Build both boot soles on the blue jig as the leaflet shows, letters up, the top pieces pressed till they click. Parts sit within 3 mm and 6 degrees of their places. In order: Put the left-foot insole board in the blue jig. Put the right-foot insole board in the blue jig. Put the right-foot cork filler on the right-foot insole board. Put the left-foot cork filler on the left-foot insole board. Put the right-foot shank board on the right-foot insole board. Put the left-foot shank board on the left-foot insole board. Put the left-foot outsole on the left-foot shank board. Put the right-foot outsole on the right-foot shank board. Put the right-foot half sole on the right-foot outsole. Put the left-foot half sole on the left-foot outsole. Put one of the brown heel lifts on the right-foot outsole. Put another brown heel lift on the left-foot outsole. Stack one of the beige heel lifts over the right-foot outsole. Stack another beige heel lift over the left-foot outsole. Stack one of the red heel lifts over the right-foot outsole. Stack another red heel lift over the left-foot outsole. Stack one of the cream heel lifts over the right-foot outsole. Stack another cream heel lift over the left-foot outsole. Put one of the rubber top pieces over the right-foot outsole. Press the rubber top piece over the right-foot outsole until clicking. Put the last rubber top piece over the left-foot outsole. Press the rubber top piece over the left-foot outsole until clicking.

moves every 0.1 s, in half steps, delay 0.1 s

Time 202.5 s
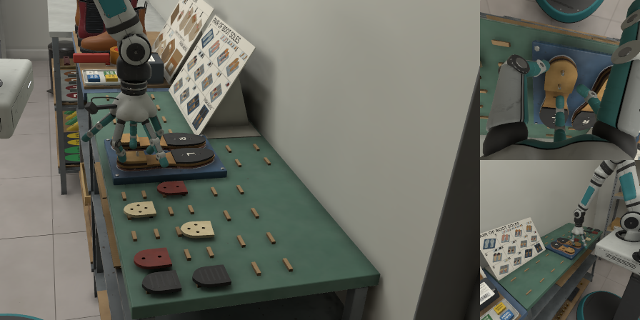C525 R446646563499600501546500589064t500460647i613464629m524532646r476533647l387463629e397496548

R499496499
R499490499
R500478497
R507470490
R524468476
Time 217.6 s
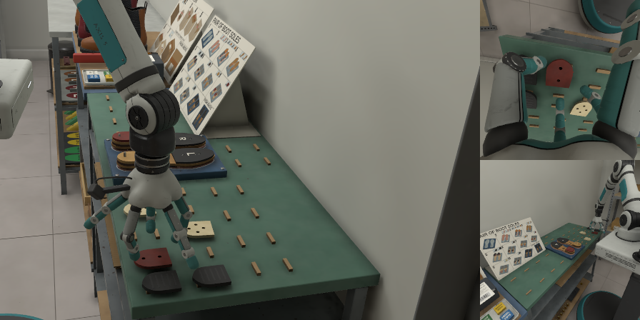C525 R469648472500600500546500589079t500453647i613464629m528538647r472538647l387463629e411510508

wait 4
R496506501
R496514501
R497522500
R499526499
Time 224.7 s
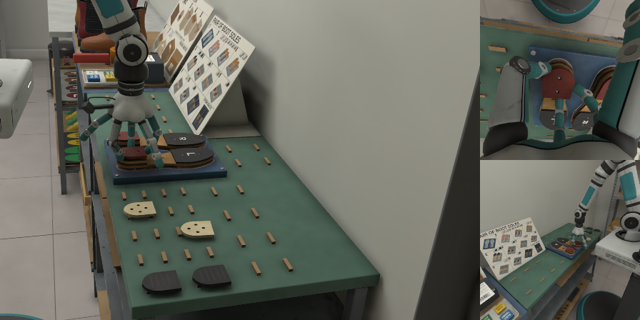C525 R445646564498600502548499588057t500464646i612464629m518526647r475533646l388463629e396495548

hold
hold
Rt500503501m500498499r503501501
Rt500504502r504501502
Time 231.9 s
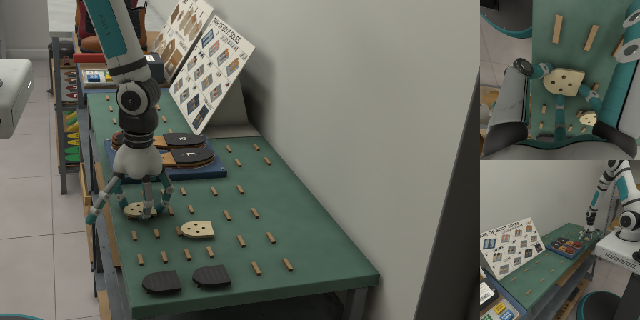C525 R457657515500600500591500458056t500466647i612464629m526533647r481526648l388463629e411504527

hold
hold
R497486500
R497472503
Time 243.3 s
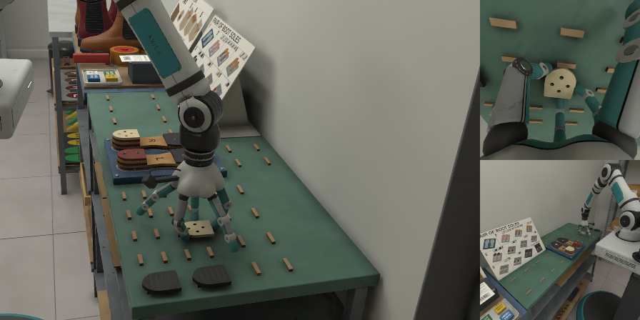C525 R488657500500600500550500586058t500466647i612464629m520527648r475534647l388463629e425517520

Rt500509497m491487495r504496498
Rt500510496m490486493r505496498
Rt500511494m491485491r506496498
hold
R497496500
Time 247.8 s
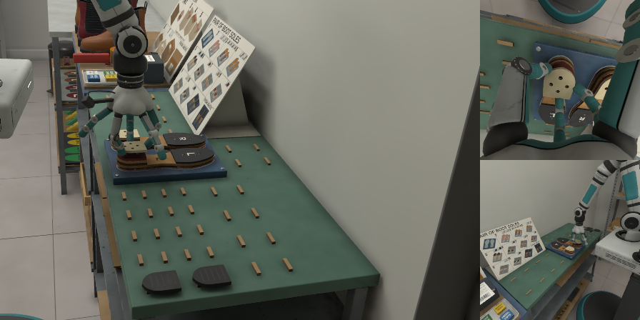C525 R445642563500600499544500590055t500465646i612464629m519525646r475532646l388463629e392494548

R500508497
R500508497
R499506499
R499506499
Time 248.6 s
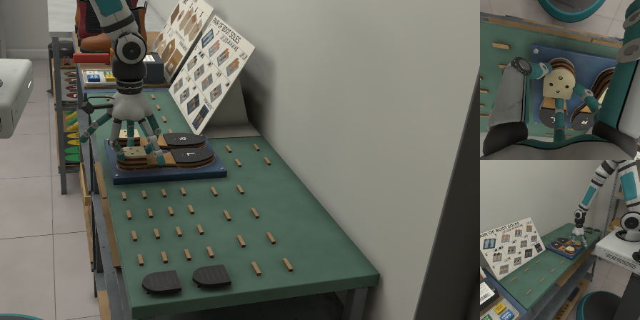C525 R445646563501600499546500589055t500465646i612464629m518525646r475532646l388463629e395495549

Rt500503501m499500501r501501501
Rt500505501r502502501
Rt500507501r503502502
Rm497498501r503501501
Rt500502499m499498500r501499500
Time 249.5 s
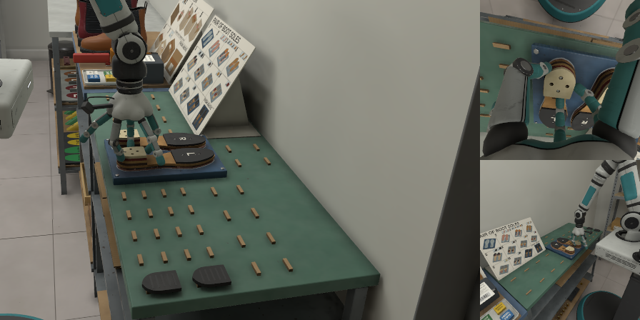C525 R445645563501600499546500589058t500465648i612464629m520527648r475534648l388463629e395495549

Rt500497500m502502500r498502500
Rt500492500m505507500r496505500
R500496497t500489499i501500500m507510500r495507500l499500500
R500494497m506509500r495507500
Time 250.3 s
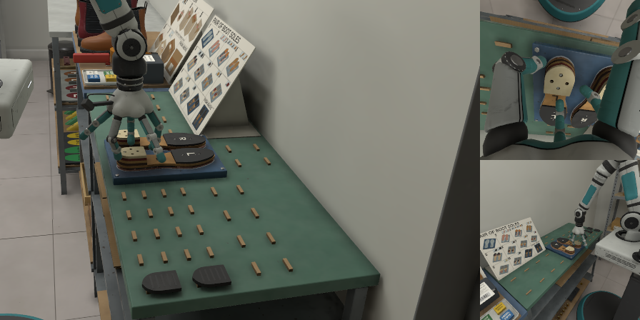C525 R445643563501600499545500589082t500452647i613464629m527538647r469542647l387463629e393494548

R511468457r502498500
R518476431501500499500r502498500
R525486412r502497500
R526494399500498497500
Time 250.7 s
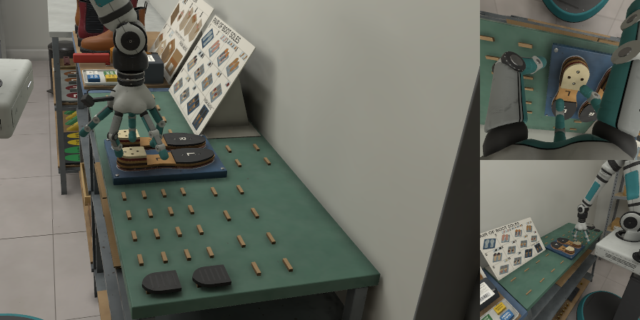C525 R448638552502600500545499589080t500452647i613464629m528538647r471540647l387463629e388492544

R529498394
R530498392500498497500
R530500392501496496500
R529500394
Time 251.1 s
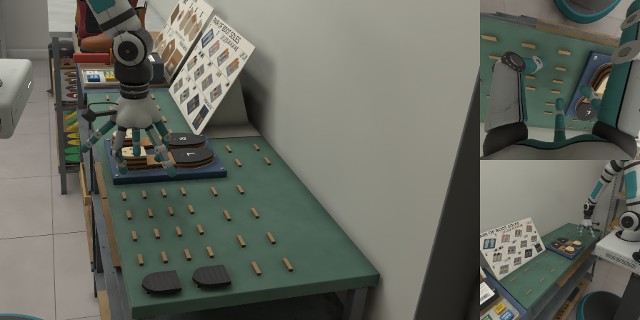C525 R453637533503600501544497590079t500452647i613464629m528538647r472538647l387463629e391493537

R530500392500498497500
R530500392500498497500
R529500394500496494500
R529498394
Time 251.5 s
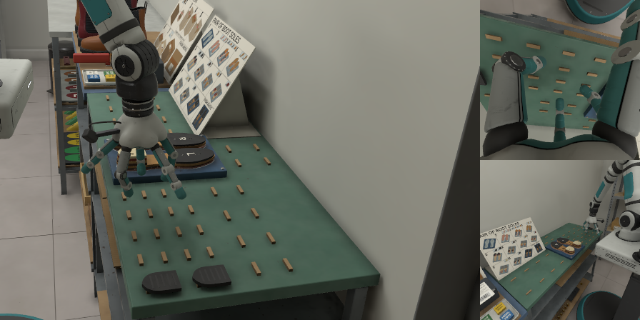C525 R460637508506600503542495591079t500452647i613464629m528538647r472538647l387463629e396495528

R529498394500498497500
R527500395500496497500
R527500395501496496500
R527500395
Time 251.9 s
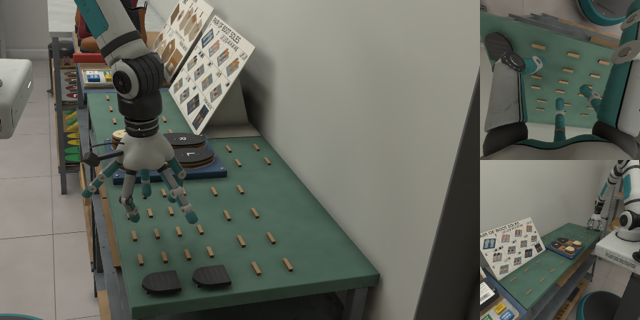C525 R467637485508600504539493592079t500452647i613464629m528538647r472538647l387463629e401500518

R529504396500498497500
R527512401499498496500
R524518409
R518526428500500497500
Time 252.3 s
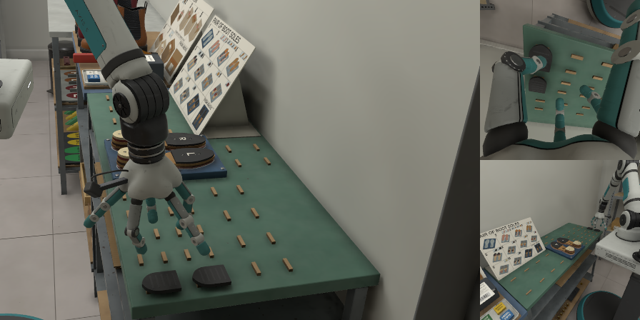C525 R472639466510599505537491592079t500452647i613464629m528538647r472538647l387463629e406507506

R514534449
R507534470
R503526489499498499500
R499514499
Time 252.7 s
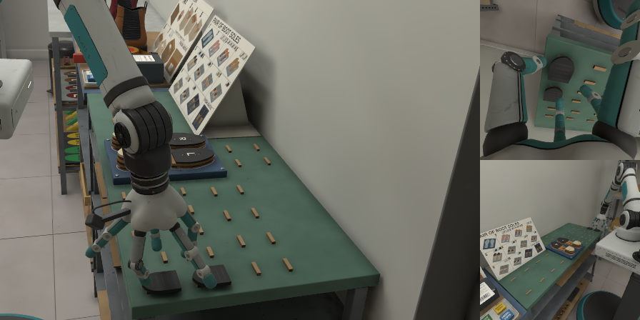C525 R475646453511599506537490592079t500452647i613464629m528538647r472538647l387463629e411515498

R497502500499500499500
hold
hold
hold
hold
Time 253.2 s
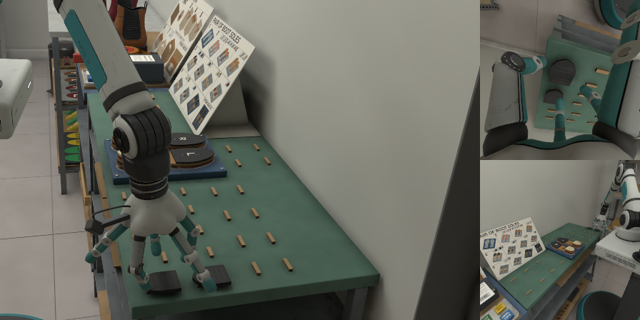C525 R475648453511599505537491593079t500452647i613464629m528538647r472538647l387463629e412516497

hold
R497496506
hold
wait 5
R500506503499500504500t500504500m498497500r503497500
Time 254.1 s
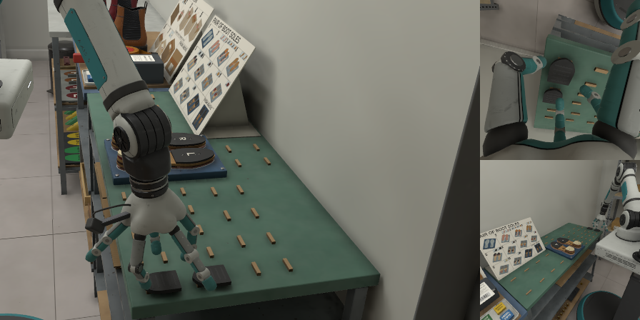C525 R475647453511599505537491593079t500452647i613464629m528538647r472538647l387463629e411515498

R501516504496500510500t500505499m497496499r503497499
R503524506492500514500t500517495i496501503m490487495r510487496l504501503
R504528507490500516500t500502500i500499500m499499500r501498500l500500499
R503526506494500511500i501499499l499500499
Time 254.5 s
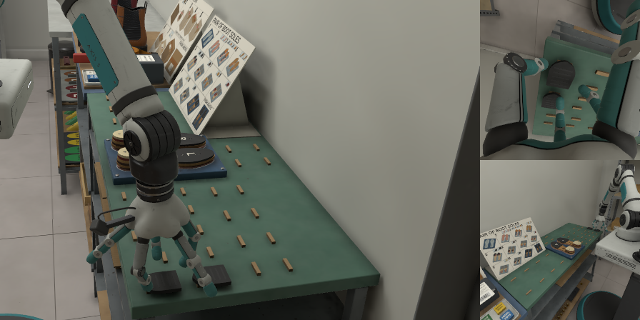C525 R476650454507600503537494593072t500456646i613464629m526535647r474536646l387463629e415518498

R500522503m504505502
R496514501
R497508500
hold
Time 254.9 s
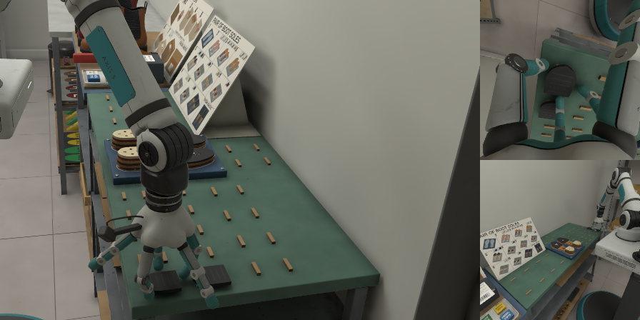C525 R476656454500600500537500593069t500457646i613463629m525534647r475534647l387463629e418521497

hold
hold
Rt500510500i503499497m494492500r504495500l501500500
hold
Rl501500500
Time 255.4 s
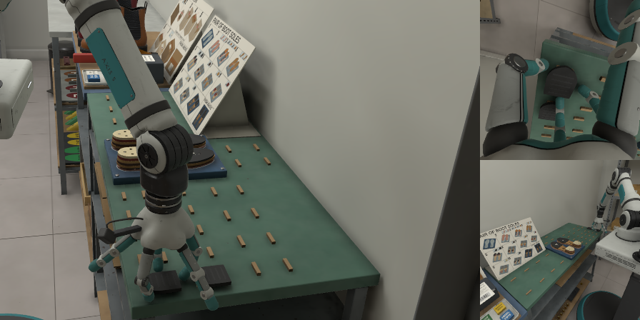C525 R476656454500600500537500593069t500457647i613463629m525535647r475534647l387463629e418522497

Ri501500499
Rt500505499m497496499r502497499
Rt500507499m496494499r503496499
Rt500508498i499501501m495493498r504495498
Rt500509498i498501501m494491498r505494498
Rt500510497i498501501m494490497r505493498
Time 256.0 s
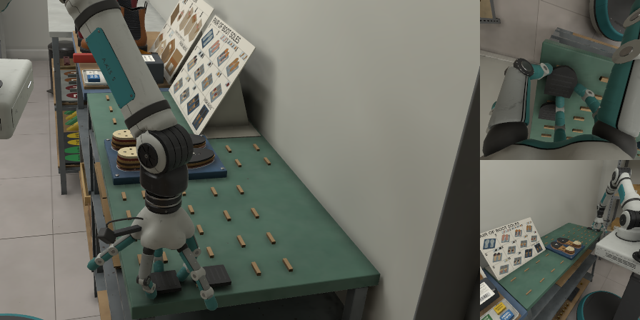C525 R476656454500600500537500593055t500466647i615463627m520528647r478531647l389464629e418522497

Rt500510496i498500501m493490496r506492497
hold
hold
R497486503
R497470503
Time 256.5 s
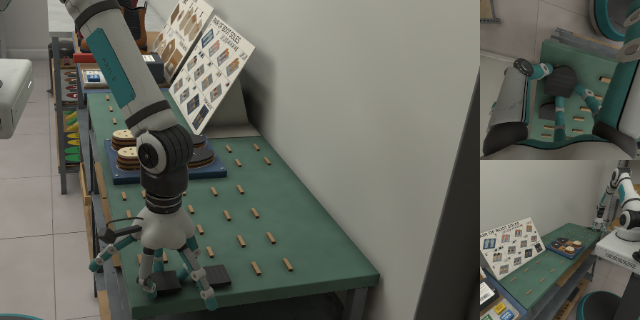C525 R476656454500600500537500593053t500467647i612463629m520527647r478530647l389464629e418522497

R496450510
R492438523
R484434548
R475440574
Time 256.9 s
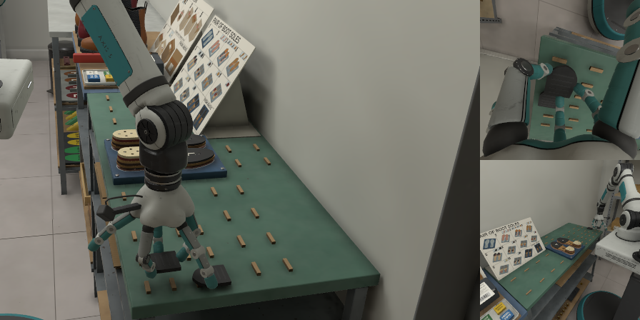C525 R475646458500600500537500593053t500467647i612463629m520527647r478530647l389464629e415516501

R471456595
R469472604
R467486608
R466494609
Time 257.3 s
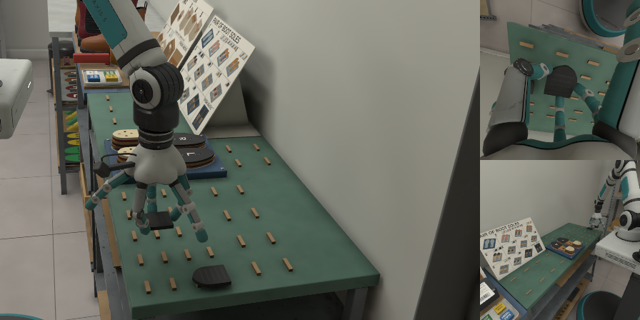C525 R470638478500600500537500593053t500467647i612463629m520527647r478530647l389464629e407505513

R466498609
R466498609
R466498609
R466500606
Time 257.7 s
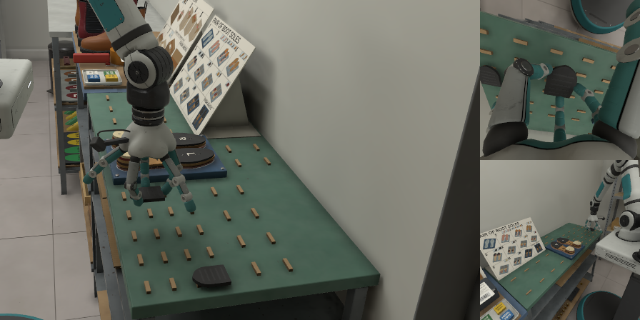C525 R463637501500600499537500593053t500467647i612463629m520527647r478530647l389464629e401498524

R466500606
R467498608
R467498608
R467498608
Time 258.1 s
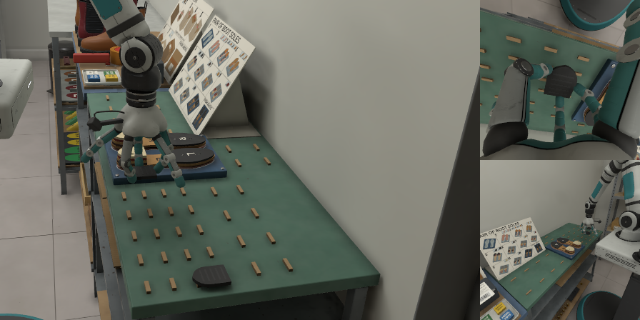C525 R456637525500600499537501593053t500467647i612463629m520527647r478530647l389464629e395495533

R467498608
R467498608
R467498608
R467498608
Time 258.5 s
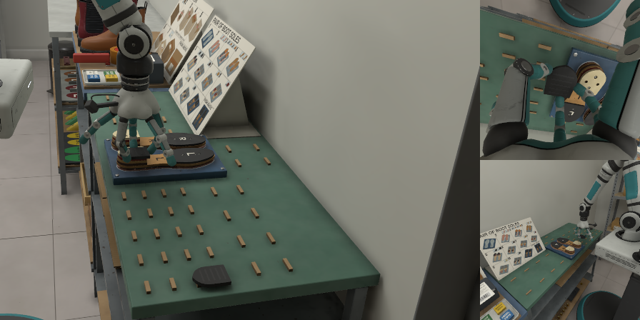C525 R449637548500600499537501593053t500467647i612463629m520527647r478530647l389464629e390493541

R469500606
R469500606
R469498604
R471498598
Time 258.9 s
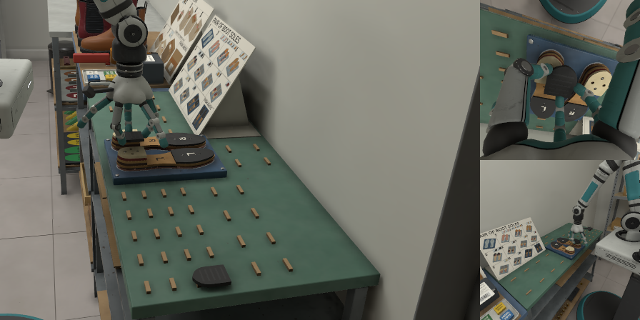C525 R444638568500600499537501593053t500467647i612463629m520527647r478530647l389464629e387492548

R475500582
R482504564
R488510541
R493512524
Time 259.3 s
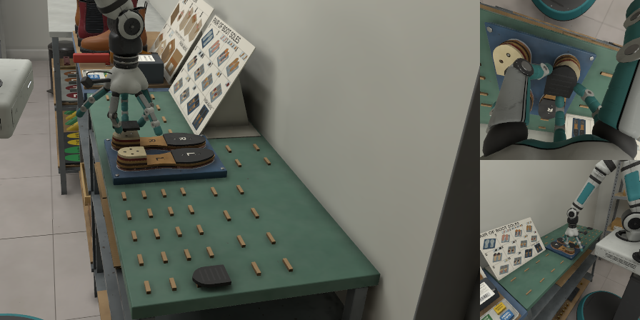C525 R438638587500600499537501593053t500467647i612463629m520527647r478530647l389464629e387493555

R497508509
hold
hold
hold
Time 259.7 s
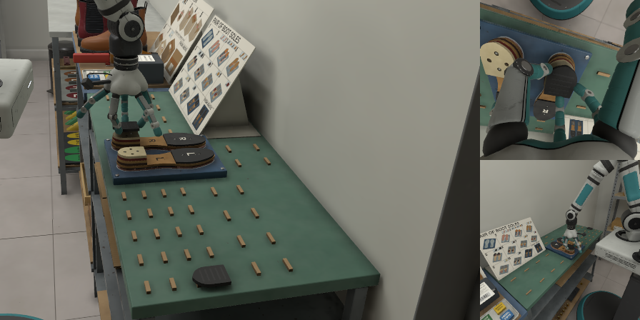C525 R438640590500600500537500593053t500466647i612463629m520527647r478530647l389464629e389494557

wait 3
R499500496
R500500494
hold
hold
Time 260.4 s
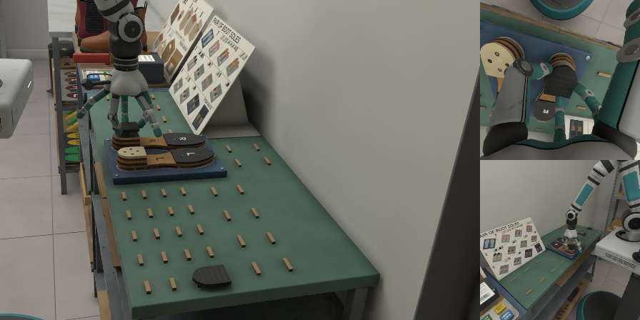C525 R438640590500600500537500593054t500466647i612463629m520527647r478530647l389464629e389494557

R499498499
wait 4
R500500497
R500506497500500503500
R500508497501500504500
R500508497
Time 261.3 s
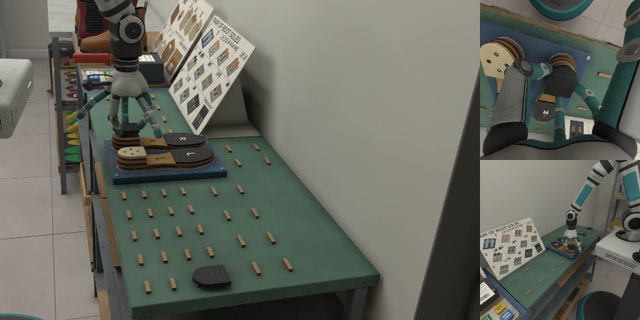C525 R438641590499600500537501593054t500466647i612463629m520527647r478530647l389464629e390495557

R500506497
R499506499
R499506499
hold
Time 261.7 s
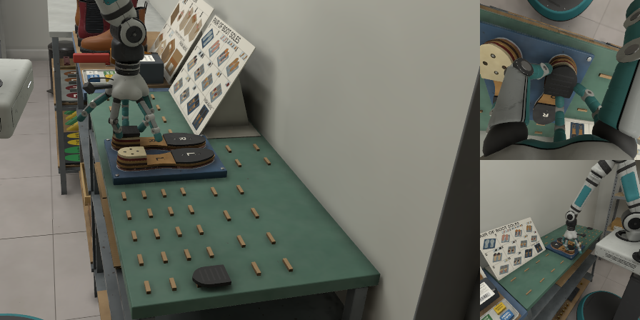C525 R438643590498600500537500593054t500466647i612463629m520527647r478530647l389464629e392495558

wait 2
Rt500501500m500500499r501500500
Rt500499500m500499500r500499500
Rm500501500r500501500
hold
Rt500500499m500501500r499501500
Rt500499500r499501500
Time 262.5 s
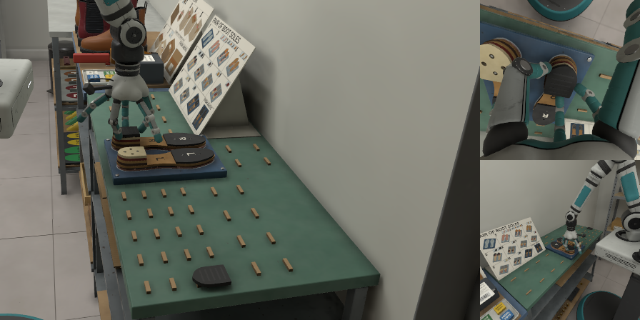C525 R438643590498600500537500593057t500464648i612463629m521528648r477531647l389464629e392496558

R499498499t500495500m503504500r497504500
R499496499t500492500m505507499r496506500
R499492499i501500500l500500501
R499490499t500497499i500500501m503504499r499502499l499500500
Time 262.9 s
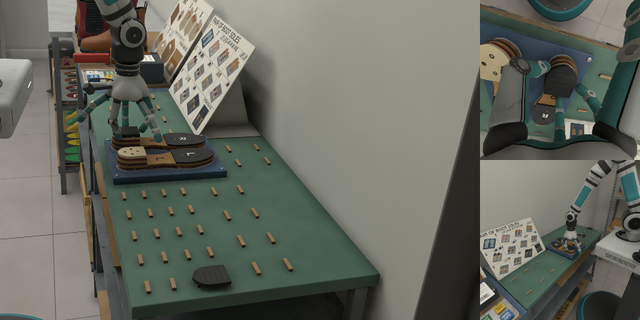C525 R438643590498600500537500593065t500460647i612463629m523532648r475534647l389464629e392496558

R499486499
R500482497i500500501r502498500
R500484497r501499500
R497488497m500499500
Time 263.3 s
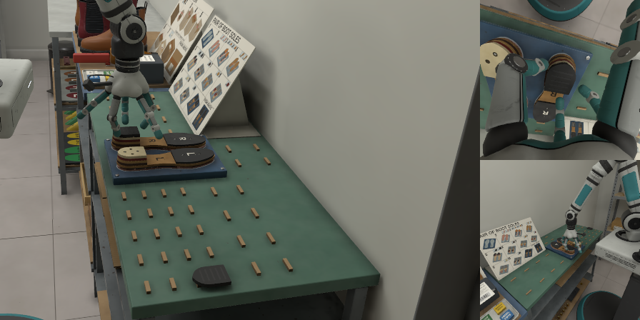C525 R438640590498600501537500593071t500457646i613463629m526535647r474536646l388464629e390495557

R499492499
hold
hold
hold
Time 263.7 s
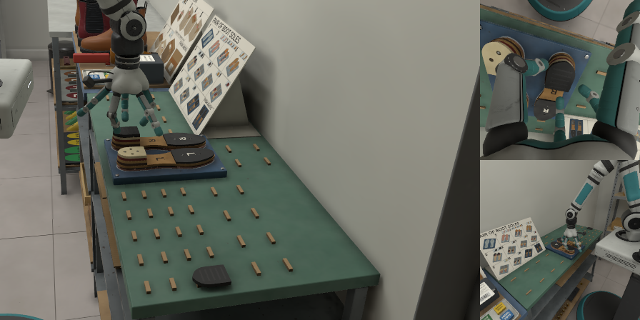C525 R438639590498600500537500593070t500457646i612464630m526535647r474535646l388464629e389494556

Rt500522500i504499496m493490502r507491502l501500500
hold
Rt500519500i504499496m492490502r508490502
Rm490487498r509487498
Rr508489498
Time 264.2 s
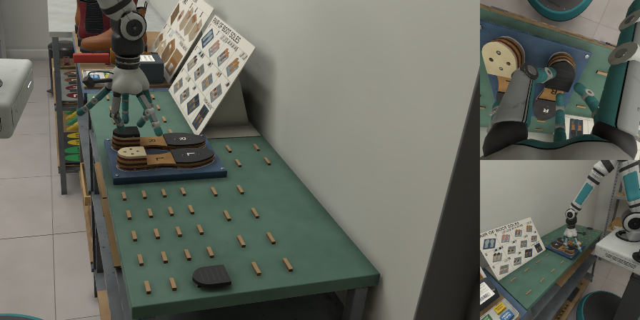C525 R438639590498600500537500593044t500477647i614463628m520526649r480527649l389464630e389494556

hold
hold
hold
hold
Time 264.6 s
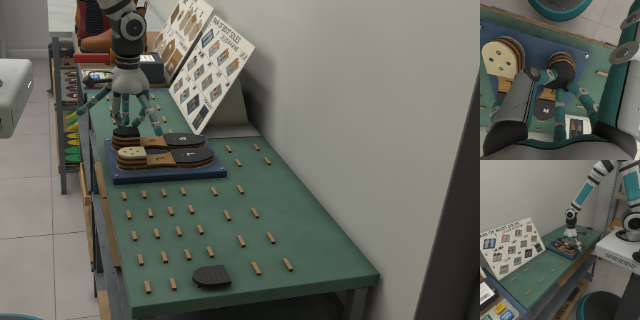C525 R438639590498600500537500593026t500479647i614463628m513517647r487517647l389464629e389494556

R496504499499500499500
R493508499499500496500
R493510499
R497508497
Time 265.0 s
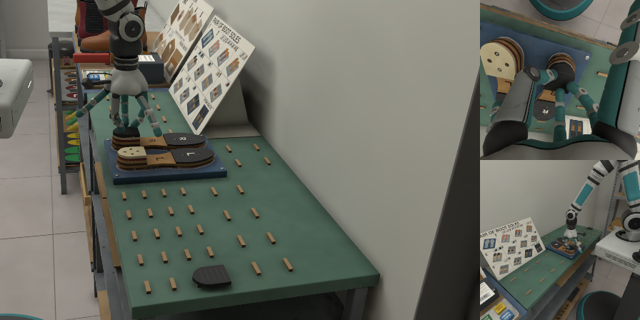C525 R437640590500600500537500593025t500479647i614463628m512516647r488516647l389464629e389494557

R500508497
R500512497
R497518497t500501500
R497522497m499501501
